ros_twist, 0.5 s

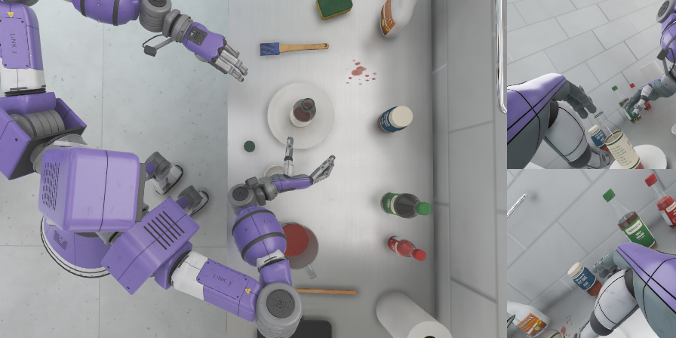R 499 -293 1060, 91 33 -23, 35 -94 2, 96, tips 15 -12 123, 21 106 124, 4 107 126, -12 107 122. L 489 -18 1131, 17 -69 -71, -17 68 -71, 58, tips 15 -11 124, 23 -83 125, 6 -83 125, -10 -40 66. Camera 350 -255 2036, 1 3 -100, 71 -70 -2

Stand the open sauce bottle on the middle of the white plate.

right_twist: {linear: {x: 0.000, y: -0.101, z: 0.029}, angular: {x: -0.06, y: 0.17, z: 0.17}}
right_gripper: {position: 0.096}
right_thumb: {thumb_x: 0.000, thumb_y: 0.000, thumb_z: 0.000}
right_index: {index_x: 0.000, index_y: 0.000, index_z: 0.000}
right_middle: {middle_x: 0.000, middle_y: 0.000, middle_z: 0.000}
right_ring: {ring_x: 0.000, ring_y: 0.000, ring_z: 0.000}
left_twist: {linear: {x: 0.000, y: 0.000, z: 0.000}, angular: {x: 0.00, y: 0.00, z: 0.00}}
left_gripper: {position: 0.058}
left_thumb: {thumb_x: 0.000, thumb_y: 0.000, thumb_z: 0.000}
left_index: {index_x: 0.000, index_y: 0.000, index_z: 0.000}
left_middle: {middle_x: 0.000, middle_y: 0.000, middle_z: 0.000}
left_ring: {ring_x: 0.000, ring_y: 0.000, ring_z: 0.000}
